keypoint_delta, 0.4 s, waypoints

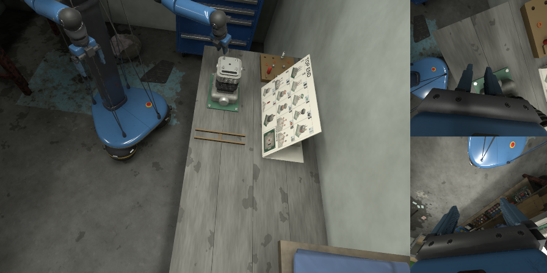R -425 853 841, 8 99 -6, 62 0 79, 94. L 162 913 1074, 22 94 27, 79 -1 -62, 28. Base. Camera 1046, 7 86 51, 100 -8 0

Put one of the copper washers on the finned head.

R503500499499501501499501501 L503502499495500503502499498 B537515503
